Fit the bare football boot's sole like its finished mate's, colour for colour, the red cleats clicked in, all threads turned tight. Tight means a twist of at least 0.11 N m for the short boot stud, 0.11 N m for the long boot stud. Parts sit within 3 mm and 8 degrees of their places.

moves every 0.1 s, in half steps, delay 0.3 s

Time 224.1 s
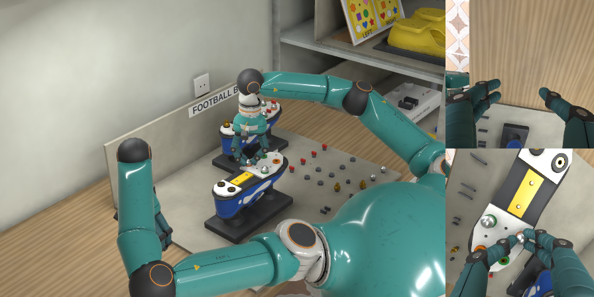C530 R509728623496600501401495517008t500488645i512513646m488513646e583688632 L448726534500600500418500558062t500540645i512461646m488461647e461698468

R500498500500556500500i500489496
R500498500500556500500t500517492i500488495m500486494
R500500500501546498500t500519490i500487494m500484493
R502500501501534498500t500520489m500483492
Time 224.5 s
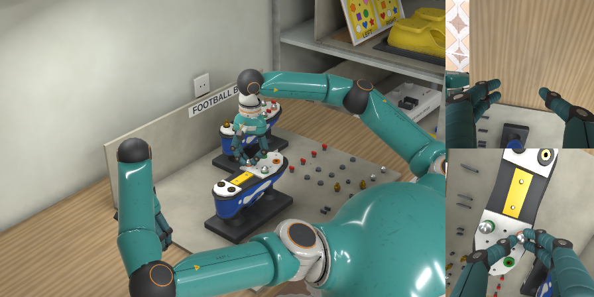C530 R509728623496600502410496544008t500488645i512512646m488513647e584686631 L448726534500600500418500558062t500540645i512461646m488461647e461698468

R503498502500518500500t500520490m500482492
R502498504
R502498504500502500500
hold
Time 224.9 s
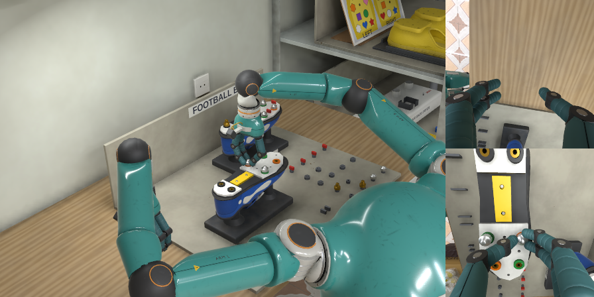C530 R508728622497600503424496565007t500489645i512511646m488515647e583685630 L448726534500600500418500558062t500540645i512461646m488461647e461698468

hold
R502498504501532498500
R505496504501560498500
R505496504500556500500i500489495m500480491
R506496505500538500500e505486496
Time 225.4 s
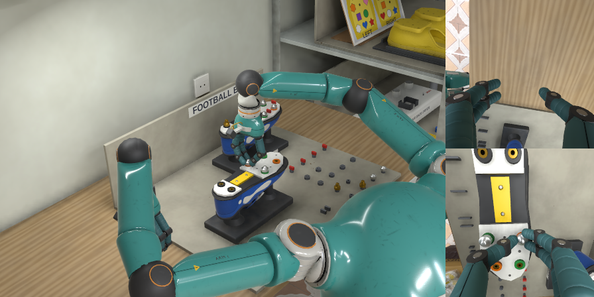C530 R508728622497600503430496571007t500489645i512511646m488515647e583685630 L448726534500600500418500558062t500540645i512461646m488461647e461698468

R508496506501520498500t500517491i500491496m500477490e505488496
R508498506501508498500
hold
hold
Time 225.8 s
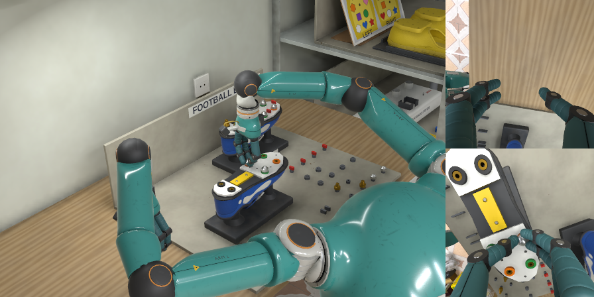C530 R508728622497600503453496588005t500490644i512509645m488516647e583684629 L448726534501600500418500558062t500540645i512461646m488461647e461698468

R510498507501500498500t500509496i500496498m500488496
R510498507501498498500t500499500i500500499m500499500
R507498508501492498500t500498500i500502500m500501500
R505498506500486497500t500498500i500503500m500502500
R504500505500486497500t500497499i500504500m500503499
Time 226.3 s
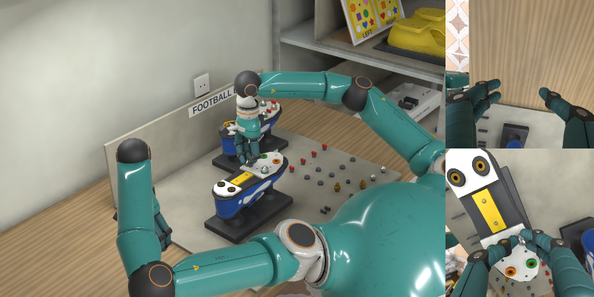C530 R508728622497600504453495588006t500490645i512509645m488517647e583683629 L448726534501600500418500558062t500540645i512461646m488461647e461698468

R500502503500490500500t500491500i500510501m500507500
R500502500500494500500t500490500i500512501m500504499
R500500500t500493501i500511502
Ri500504501m500499500
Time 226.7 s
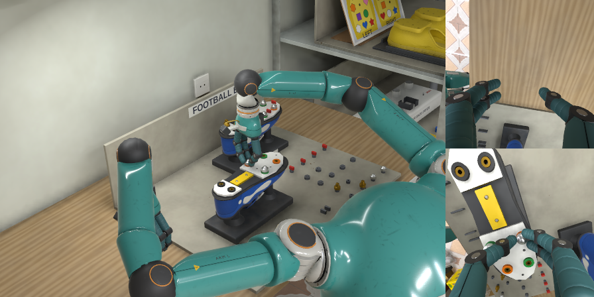C530 R508727622498600504446496584012t500486645i512511645m488519647e583683629 L448726534500600500418500558062t500540645i512461646m488461647e461698468

hold
Rt500503500i500496500m500496500
R500500500500498500500t500503499i500497499m500497499
R500500500500494500500t500510497i500493498m500492498
